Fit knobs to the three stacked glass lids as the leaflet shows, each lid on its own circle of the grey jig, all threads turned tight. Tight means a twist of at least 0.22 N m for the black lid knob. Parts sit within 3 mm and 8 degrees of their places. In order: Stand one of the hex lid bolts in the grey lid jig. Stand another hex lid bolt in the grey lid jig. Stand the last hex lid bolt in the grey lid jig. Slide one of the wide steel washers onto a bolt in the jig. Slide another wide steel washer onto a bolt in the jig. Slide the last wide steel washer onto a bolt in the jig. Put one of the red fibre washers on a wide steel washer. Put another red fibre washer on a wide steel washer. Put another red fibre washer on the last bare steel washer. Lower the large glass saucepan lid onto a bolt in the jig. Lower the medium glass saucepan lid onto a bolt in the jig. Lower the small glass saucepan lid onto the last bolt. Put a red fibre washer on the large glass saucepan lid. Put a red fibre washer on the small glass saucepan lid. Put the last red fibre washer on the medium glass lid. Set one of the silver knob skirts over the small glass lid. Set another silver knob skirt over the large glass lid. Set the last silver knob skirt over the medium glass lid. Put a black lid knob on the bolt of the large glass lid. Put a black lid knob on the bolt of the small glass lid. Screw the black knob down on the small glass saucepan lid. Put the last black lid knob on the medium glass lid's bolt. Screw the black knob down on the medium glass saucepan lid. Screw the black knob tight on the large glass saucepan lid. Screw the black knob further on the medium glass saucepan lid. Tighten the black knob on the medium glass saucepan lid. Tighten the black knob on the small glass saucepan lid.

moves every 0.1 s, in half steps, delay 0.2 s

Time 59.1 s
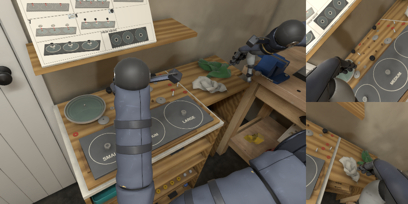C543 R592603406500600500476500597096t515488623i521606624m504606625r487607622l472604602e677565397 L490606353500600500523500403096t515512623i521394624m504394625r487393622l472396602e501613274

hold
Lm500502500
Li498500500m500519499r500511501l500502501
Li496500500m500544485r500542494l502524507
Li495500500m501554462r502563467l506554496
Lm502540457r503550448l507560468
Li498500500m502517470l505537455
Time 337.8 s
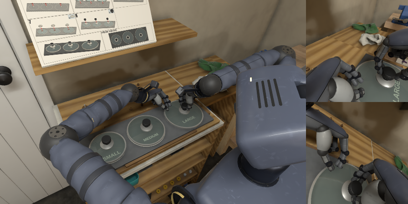C543 R544648402500600500475500597023t508528623i525564625m506567625r490543556l478542551e626588407 L525655406565574484476501403009t515465625i523442625m506440626r490460566l479461559e444611324

Rt499498500i500502500m499502500 Lm500500501
Rt500497500i500503500m500503500 L502510495497500501500
Rt501496500i500504500m500504500 L502510490497494501500
Rt505493500i499508500m500506500r500499504l501498502 L502510486499488502500
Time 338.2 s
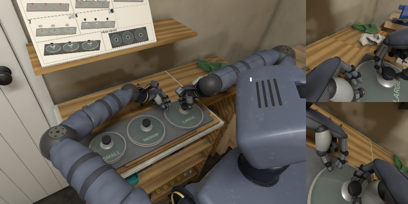C543 R545648402500600500477499597027t506525623i525567625m506569625r491542556l478542551e625588407 L525655406565574484476501403008t515465625i523442625m506442625r490460566l479461559e444611324

Rt506495501m500504500l501498505 L501510483499486502500
Rt506497501i499504500r499499507l500499504 L501510483497486501500m499499501
Rr499499505l499501504 L503510484497488501500
Rt502500500r500499505l500499504 L504510486497490501500
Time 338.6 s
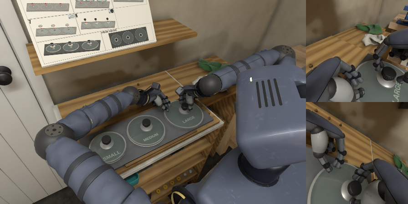C543 R545648402500600500477500597040t511519624i524574625m506574625r491541560l479540554e625588407 L525655404566574491485501401008t515465625i523442625m507441626r490460566l479461559e442604321

Rr500500502l501499504 L502502490497494501500
Rt501500500r500500502 L501492492
Rt501500500 L498484495498502499500
R500496500500494500500m501499500 L492478494500504500500m500501500
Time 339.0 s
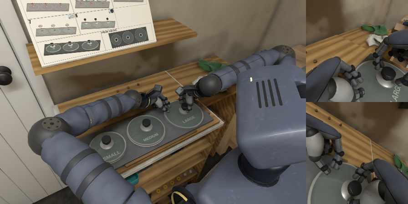C543 R545648402500600500477500597041t514519624i524575625m506574625r490540565l479539559e625588407 L525654403567574495492500400009t515465625i523442625m506441626r490460566l479461559e443598320

R500478500498460499500t501505499i499498500m500497499r500500499e549502484 L477482488500506500500m501501499
R496460498498424499500t500502500i500498500m500498500r500499500e584512474 L465484480500508500500
R483458488500404500500t500505500i500498500m500497500r500500499e574520476 L453484473500512500500
R462470477501400503500t500498500i500501500m500501500r500500501e536518488 L443480466500514500500
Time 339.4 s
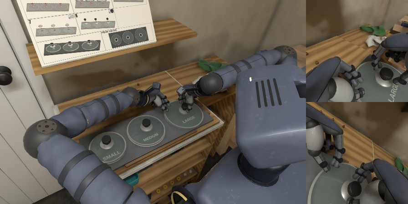C543 R544645402501600499458501591037t515521624i524574625m506572625r490540566l479539559e634589404 L522651401567574492488500401008t515465625i523442625m506441626r490460566l479461559e439601316

R441484465499404502500t500499500i500499500m500501500 L428478459498512499500
R427494457499408502500 L423476457498510499500e471512441
R419500451499412502500i500499500 L430476460500508500500
R415500449499418502500 L441480465500506500500
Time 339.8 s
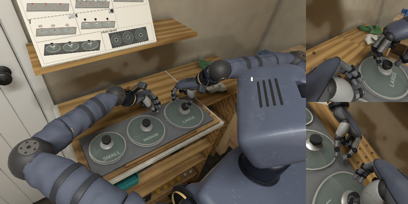C543 R535640396501600500409501542037t515521624i524573625m506572625r490540566l479539559e635591404 L509646393566574487480500402008t515465625i523442625m507441625r490460566l479461559e432606304

R412500448499422502500 L449494471500506500500
R412502448499424502500e393510524 L454510475
R419502451499422502500 L454524475
R430502456500420500500 L455532473
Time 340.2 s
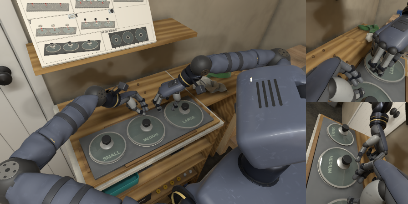C543 R517640386501600500401501483037t515521624i524572625m506573625r490540567l479539559e615593410 L496643386565574484476500403008t515465625i523442625m507441625r490460566l479461559e429609295

R446510465500414500500 L460534476
R460522476499408502500e402550500 L468530479
R479538488497402501500e407554493 L480528487
R493544497500408500500t500503500i500497500m500496500e420546488 L492526494
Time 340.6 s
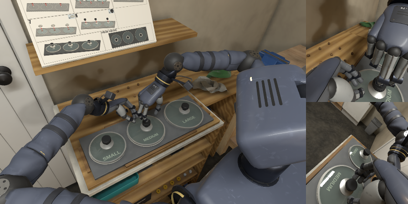C543 R503641377501600501430501429037t515521624i524572625m506573625r490540567l479539559e592601412 L487650380565574484476500403008t515465625i523442625m507441625r490460566l479461559e427614288

R500532500500442500500t500504500i500496500m500495500 L498522499
Rt500504500i500496500m500495500 L500520500
Rt500499500i500496500m500495500
Ri500496500m500495500 L503510499
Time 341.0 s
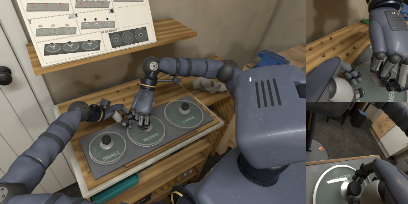C543 R501648376500600500475500403031t515523624i524569625m506569625r490540567l479539559e581608411 L485655379565574484476501403008t515465625i523442625m507442625r490460566l479461559e427616287

R498502499i500496500m501500500
Ri500495500 Lm499498502
Rt501511498i499496499m500494498r500500498l500500499
Rt502521495i498492497m499489496r500500497l500500497 Lm499497502
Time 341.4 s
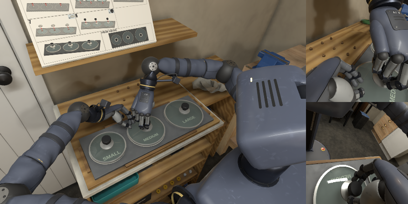C543 R501648376500600500475500403029t515521624i524565625m506566626r490540567l479539559e581608411 L485655380565574485476501403008t515465625i523442625m507443624r490460566l479461559e427616287

Rr500500497
R498502504t502521494i499491497m499490496r500500497l501500497 Lm500496503
Rr500500497
Rt501521494i499490497m500489496r500500497l501501498
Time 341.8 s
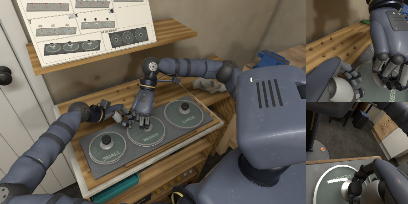C543 R502648376500600500475500403025t515525624i524565625m506565625r490540563l479539556e581608411 L485655380565574485476501403008t515465625i523442625m506443624r490460566l479461559e427616287

R499500502t501524493i498488496m500487495r500500497l500500498 Lm500495503
Rt501527491i498487495m500486494r500500497l500500498
R499500502500520500500t502529490i498486495l500500498
R499502502500558500500t501521494i498490497m499489496r500501498l500501498 Lm500494504
R499500502499586502500t501521494e573472513
